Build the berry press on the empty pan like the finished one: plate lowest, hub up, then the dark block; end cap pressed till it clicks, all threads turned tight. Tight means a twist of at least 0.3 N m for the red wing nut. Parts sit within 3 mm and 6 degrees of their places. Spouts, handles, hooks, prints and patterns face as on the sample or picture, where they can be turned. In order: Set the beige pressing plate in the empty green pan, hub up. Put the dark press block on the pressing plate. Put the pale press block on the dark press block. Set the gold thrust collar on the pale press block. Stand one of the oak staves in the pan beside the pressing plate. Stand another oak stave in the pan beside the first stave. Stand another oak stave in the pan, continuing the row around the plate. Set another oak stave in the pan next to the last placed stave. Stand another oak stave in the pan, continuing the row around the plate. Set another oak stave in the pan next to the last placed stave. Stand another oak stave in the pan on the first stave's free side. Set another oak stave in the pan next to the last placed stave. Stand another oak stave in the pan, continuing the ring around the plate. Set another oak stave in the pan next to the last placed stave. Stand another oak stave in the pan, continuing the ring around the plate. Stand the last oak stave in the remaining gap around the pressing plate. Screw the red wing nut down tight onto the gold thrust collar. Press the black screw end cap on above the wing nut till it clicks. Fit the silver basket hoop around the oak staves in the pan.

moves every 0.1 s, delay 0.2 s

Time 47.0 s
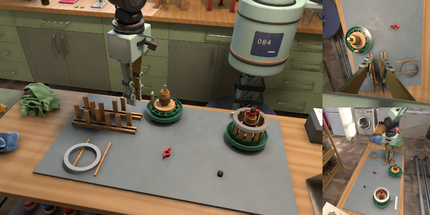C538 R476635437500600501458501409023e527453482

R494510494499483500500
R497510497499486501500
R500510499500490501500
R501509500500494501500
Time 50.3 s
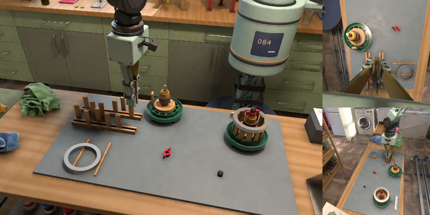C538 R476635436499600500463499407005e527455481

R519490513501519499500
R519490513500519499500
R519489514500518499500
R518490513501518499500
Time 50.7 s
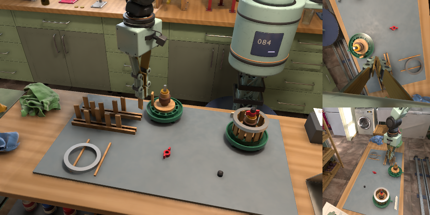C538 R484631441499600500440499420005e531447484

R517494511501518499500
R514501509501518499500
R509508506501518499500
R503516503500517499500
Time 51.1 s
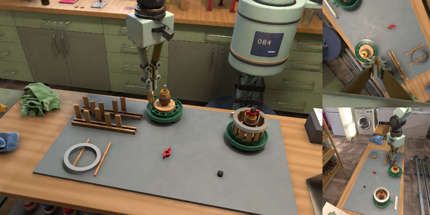C538 R492627446499600500421499439005e536441487

R500519501500514499500
R500515500500511500500
R500509499500507500500
R500505500500504500500
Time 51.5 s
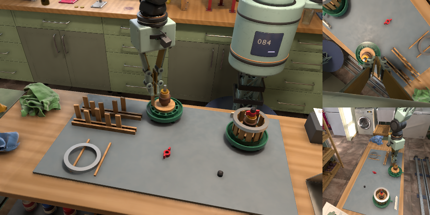C538 R493634448500600500409501459005e534444485

R500503500500502500500
hold
hold
hold
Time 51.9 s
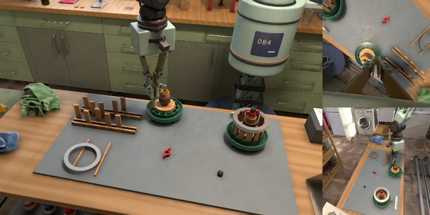C538 R493636448501600500407501464005e533446484

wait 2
R499503500
R499507500
R500511500
R501511500499501501500
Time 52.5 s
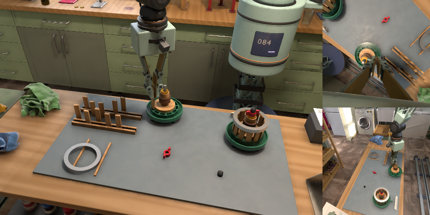C538 R493636448500600500407500464005e533447484

R500510500
R500507500
R500504500
hold
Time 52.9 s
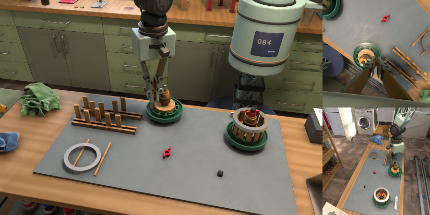C538 R493641448500600500406499465005e531449482

hold
R500501500500500500510
R500501500500500500508
hold
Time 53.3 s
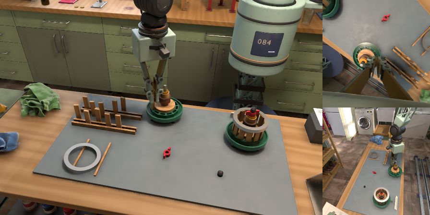C538 R493641448499600500406499465005e531450482

hold
R500497500
R500492500
R500488500500498500500
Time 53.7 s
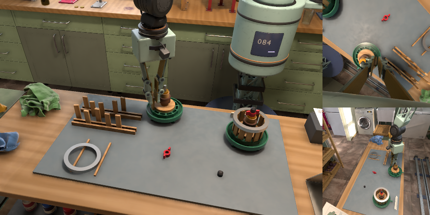C538 R493641448499600500406499465014e530450482

R500486500500496500500
R500483500500492499508
R500478500500488499500
R496479498500485500500
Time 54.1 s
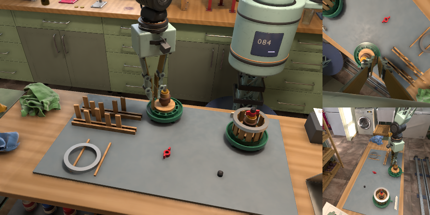C538 R493637447499600500407499462014e532447483

R489486493501482500500
R481497488501481500500
R475504485500481500500
R473507484500481500500
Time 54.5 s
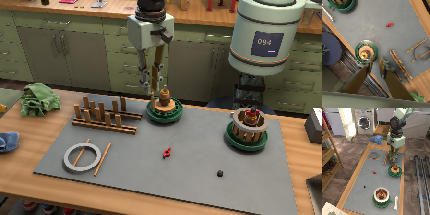C538 R490629446500600500420500441022e535442486

R472508483500481500500
R472508483499481501500
R472508483499481501500
R472508483499481501500
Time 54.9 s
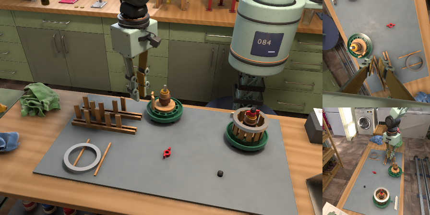C538 R479632439501600501439501421022e530449484

R472508483499481501500
R477510486499482501500
R484513490499484501500
R491515494499488502500
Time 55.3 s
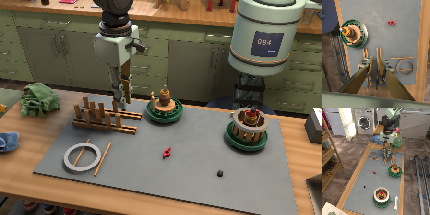C538 R467635432501600501464501407022e524458481

R496515498499492502500
R500515499499495501500
R500519500499498501500
R500518500
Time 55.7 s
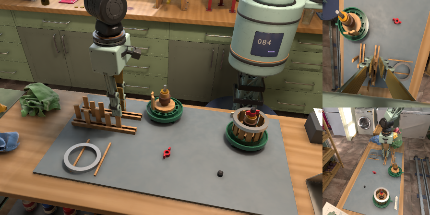C538 R464641430501600501479501402022e520465479

R500513500
R500506500
hold
R500500500
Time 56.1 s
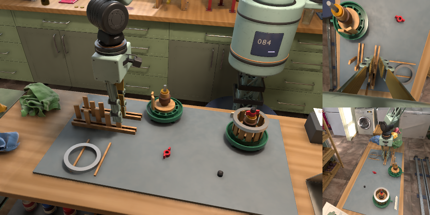C538 R464647430500600500480500402022e518469477

hold
hold
R500500500500500500478
hold
hold
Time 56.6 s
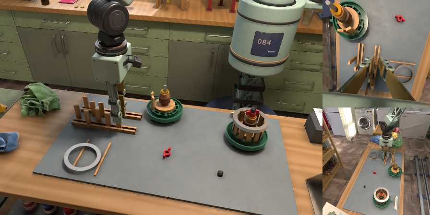C538 R464648430500600500480500402022e518469477

hold
hold
hold
R500497500
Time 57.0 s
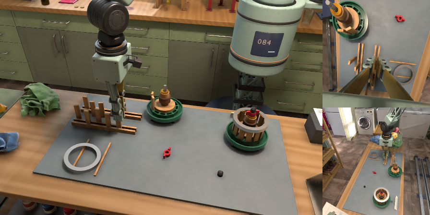C538 R464648430500600500480500402006e518469477

R500492500
R502481501500502500500
R505470502500505500500
R514465505500508500500
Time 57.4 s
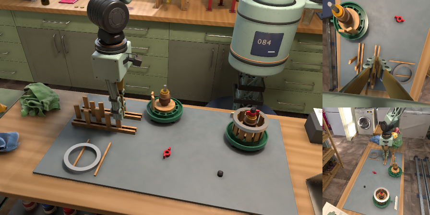C538 R464646430500600500480500402005e519468477

R528468511501510499500
R539473515501511499500
R544474518501511499500
R544475519501511498500
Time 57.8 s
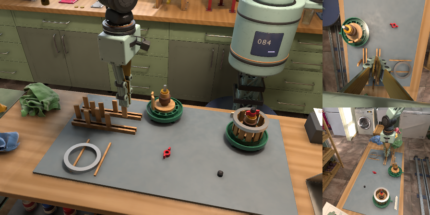C538 R472632433499600499468499405005e525456481

R544476518501511498500
R538482515501511498500
R530492512502510498500
R519508508502509497500
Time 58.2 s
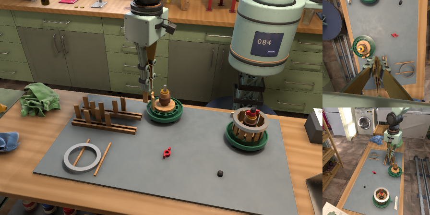C538 R488623439498600498455497411005e537440486

R509525504501508497500
R502534501500508499500
R500531500500506500500
R500521500500505501500
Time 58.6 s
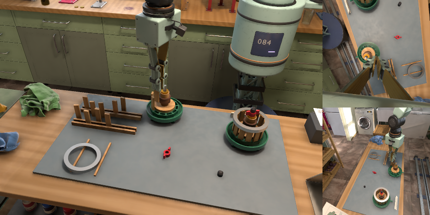C538 R497627443500600500442500419005e540439485

R500514500
R500507500
R500502500499501500500
hold
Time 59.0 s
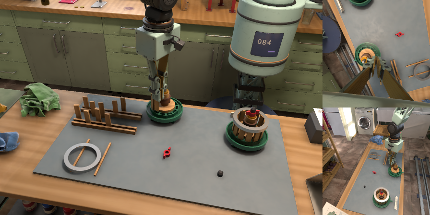C538 R497635443500600500437500422005e536446481

R500500500500500500500
hold
hold
R500503500
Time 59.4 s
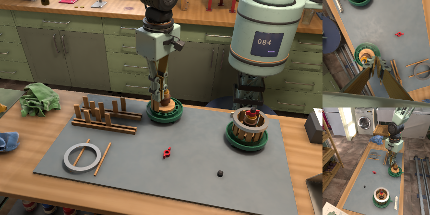C538 R497636443500600500437500423005e536446481

R500506500
R500510500
R500511500
R500511500
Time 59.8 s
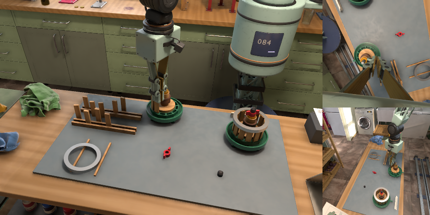C538 R497638443500600500437500422005e535447480

R500508500
hold
hold
hold
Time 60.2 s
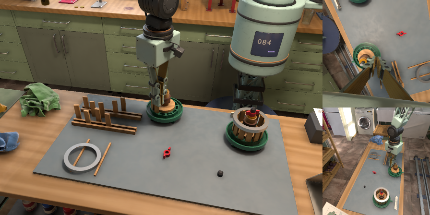C538 R497641443500600500437500422005e534450479

hold
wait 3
R499501500500500500510
R499501500500500500508
hold
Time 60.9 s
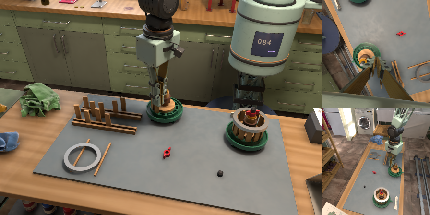C538 R497641443500600500437500422005e534450479

hold
hold
R500495500
R500489500
